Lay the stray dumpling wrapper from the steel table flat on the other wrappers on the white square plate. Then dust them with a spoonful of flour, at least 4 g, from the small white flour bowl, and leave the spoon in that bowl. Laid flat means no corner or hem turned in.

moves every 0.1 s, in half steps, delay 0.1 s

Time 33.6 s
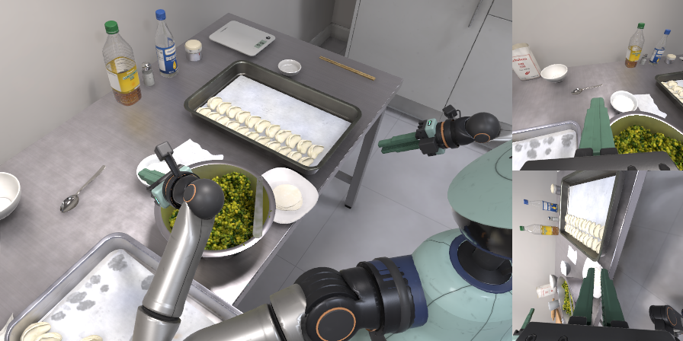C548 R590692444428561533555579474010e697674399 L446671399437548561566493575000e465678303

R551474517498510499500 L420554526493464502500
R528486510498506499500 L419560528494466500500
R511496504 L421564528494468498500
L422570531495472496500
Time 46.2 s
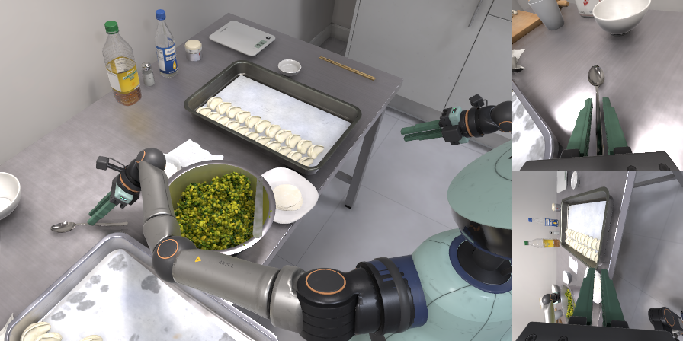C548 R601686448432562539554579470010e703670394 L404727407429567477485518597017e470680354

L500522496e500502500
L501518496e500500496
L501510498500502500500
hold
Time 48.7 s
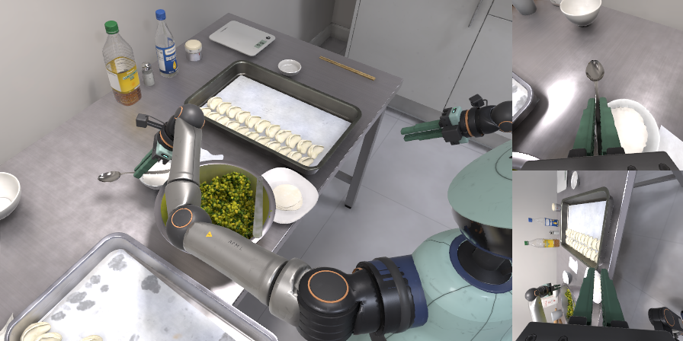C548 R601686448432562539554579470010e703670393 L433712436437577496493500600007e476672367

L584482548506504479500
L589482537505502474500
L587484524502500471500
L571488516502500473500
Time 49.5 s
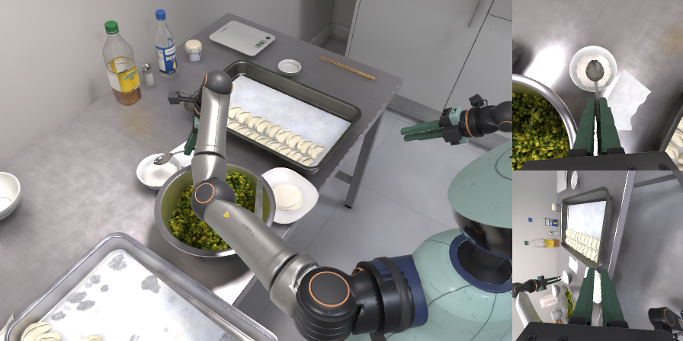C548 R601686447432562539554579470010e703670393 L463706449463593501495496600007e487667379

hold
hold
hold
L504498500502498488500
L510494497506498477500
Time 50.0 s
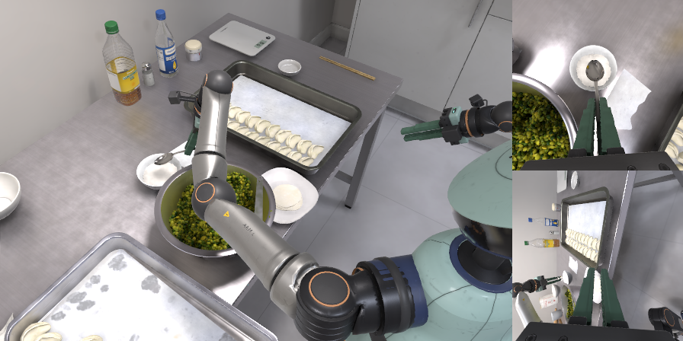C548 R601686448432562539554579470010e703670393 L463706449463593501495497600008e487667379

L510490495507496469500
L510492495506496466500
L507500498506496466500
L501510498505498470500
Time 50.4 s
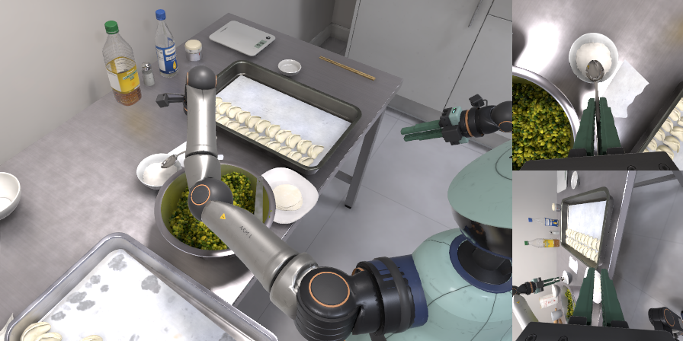C548 R601686448431562539554579470010e703670393 L465704448484599505491493599007e485665378

L496516500504500478500
L493520502504500484500
L489522500
L488522498
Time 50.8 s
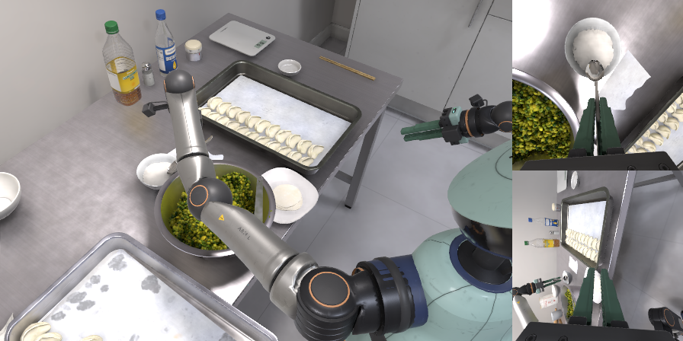C548 R601686448432562539554579470010e703670393 L464708448502600508489492599007e485665378

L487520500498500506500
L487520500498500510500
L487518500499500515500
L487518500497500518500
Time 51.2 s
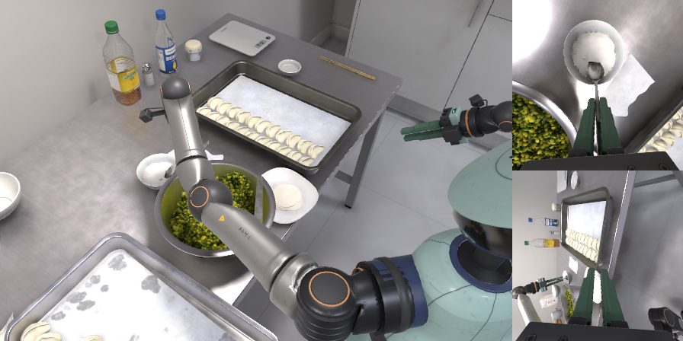C548 R601686448432562539554579470010e703670393 L462712448499600508489492599008e485667377

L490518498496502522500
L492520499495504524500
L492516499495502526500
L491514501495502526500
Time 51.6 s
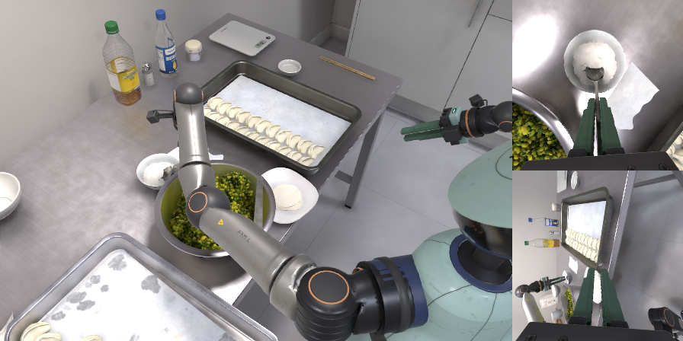C548 R601686447432562539554579470010e703670393 L459716448483598505491493599008e484670376

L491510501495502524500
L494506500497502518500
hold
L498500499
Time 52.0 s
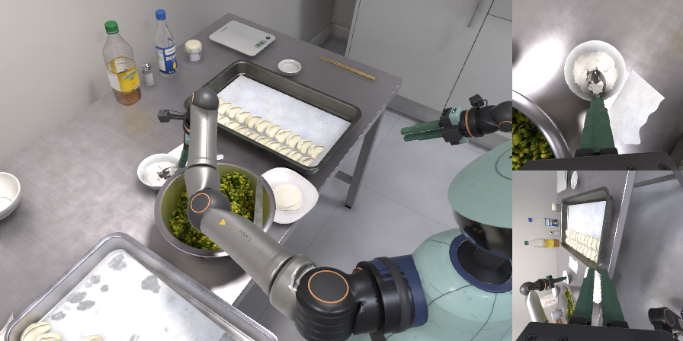C548 R601686448432562539554579470010e703670393 L458718448467594502494495600000e484672376

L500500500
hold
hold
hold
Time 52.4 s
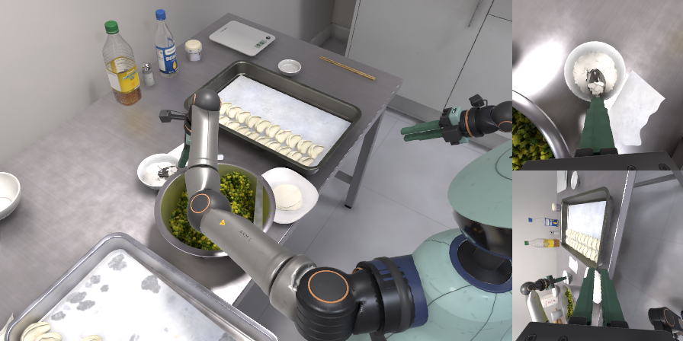C548 R601686448432562539554579470010e703670393 L458718448466594502494495600000e484672376

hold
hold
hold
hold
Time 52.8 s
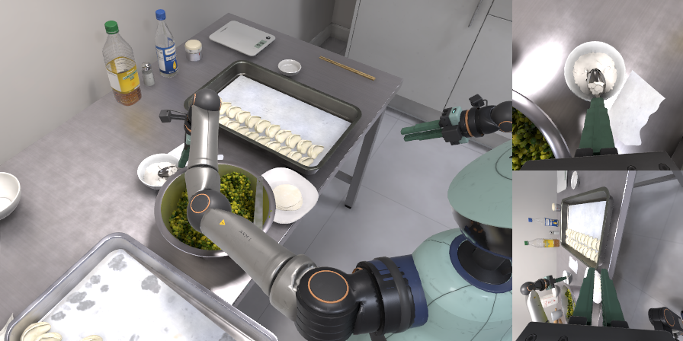C548 R601686448432562539554579470010e703670393 L458718448466594502494495600000e484672376

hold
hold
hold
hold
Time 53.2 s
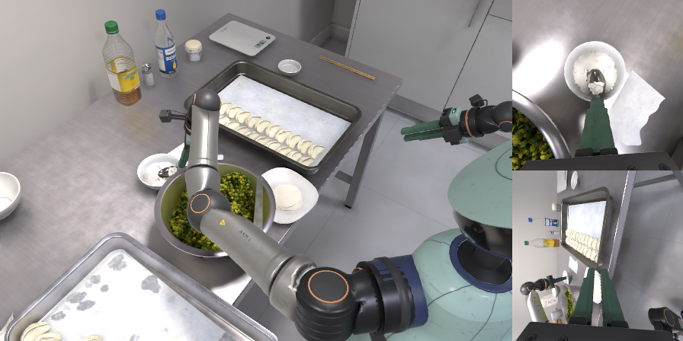C548 R601686448432562539554579470010e703670393 L458718448466594502494495600000e484672376

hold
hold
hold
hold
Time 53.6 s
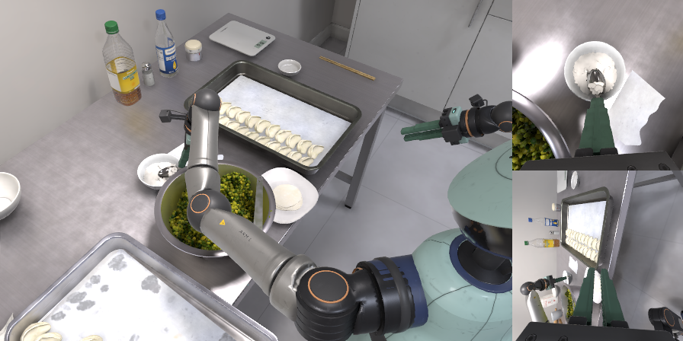C548 R601686448432562539554579470010e703670393 L458718448466594502494495600000e484672376

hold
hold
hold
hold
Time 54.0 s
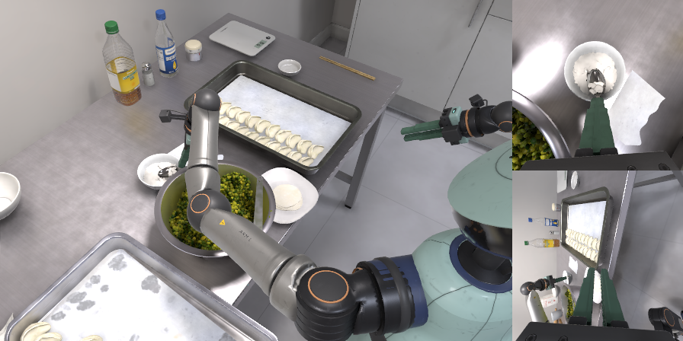C548 R601686448432562539554579470010e703670393 L458718448466594502494495600000e484672376

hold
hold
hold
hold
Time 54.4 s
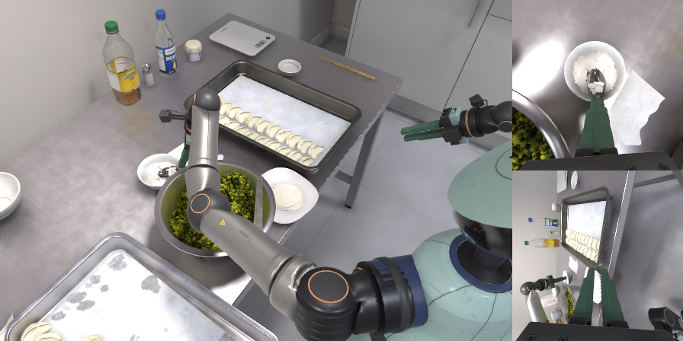C548 R601686448432562539554579470010e703670393 L458718448466594502494495600000e484672376

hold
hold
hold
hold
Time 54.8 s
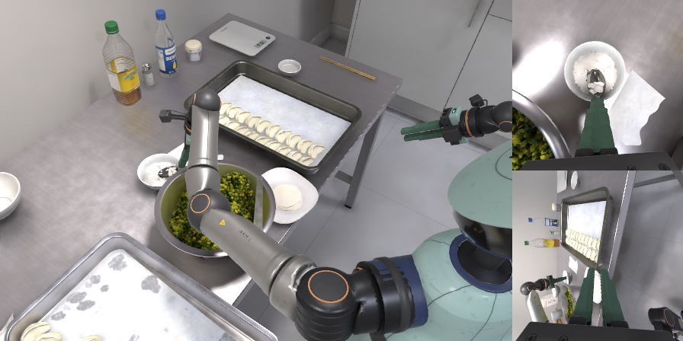C548 R601686448432562539554579470010e703670393 L458718448466594502494495600000e484672376

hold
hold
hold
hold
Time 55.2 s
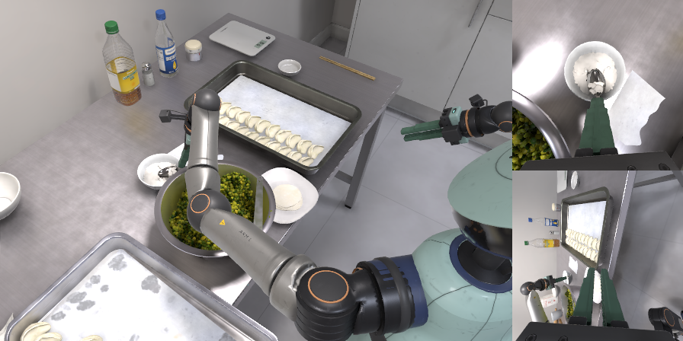C548 R601686448432562539554579470010e703670393 L458718448466594502494495600000e484672376

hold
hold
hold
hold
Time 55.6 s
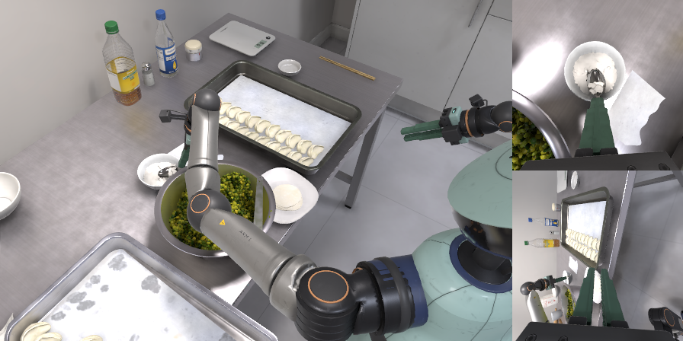C548 R601686448432562539554579470010e703670393 L458718448466594502494495600000e484672376

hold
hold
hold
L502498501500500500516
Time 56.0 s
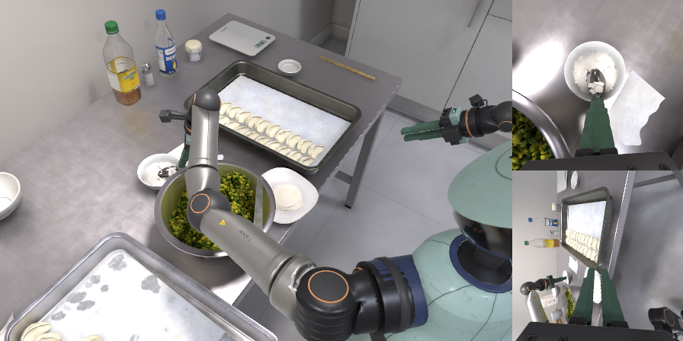C548 R601686448432562539554579470010e703670393 L458718448466594502494495600000e484672376

L510488502499500502500
L520478503498500506500
L537482505493500512500
L549492505489500519500
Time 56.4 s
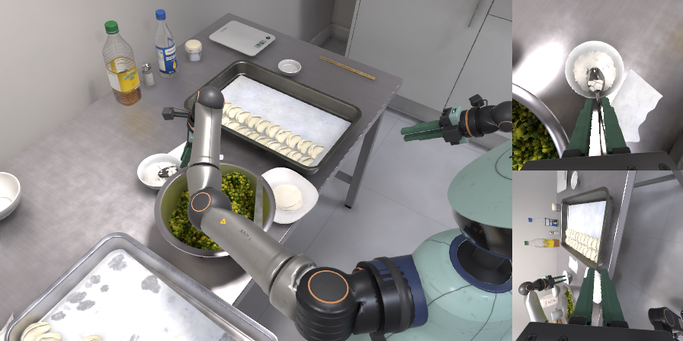C548 R601686447432562539554579470010e703670393 L460716448464593502494496600016e485672377

L553498507485502524500e538492531
L551500506485502524500e539484532
L535508502489500519500e533488527
L519516501493498514500
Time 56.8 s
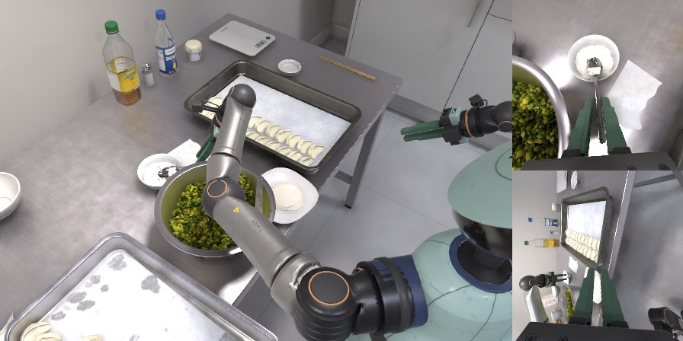C548 R601686448432562539554579470010e703670393 L471715450449586493495505600016e492670383

L501518498495500507500
L492520497
L486520497500500500500
L486520497
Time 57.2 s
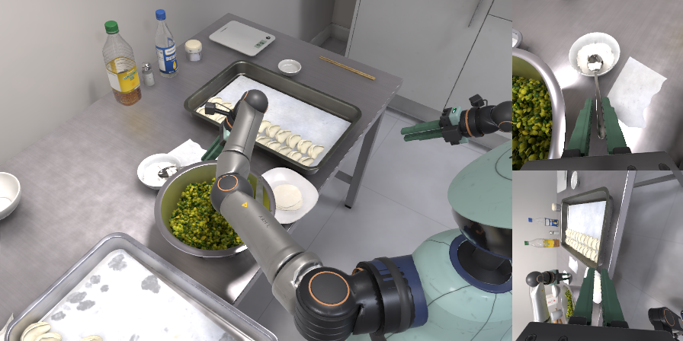C548 R601686447432562539554579470010e703670393 L472719449444582490495508600016e495670385

L488518498
L488518498
L492510499
hold
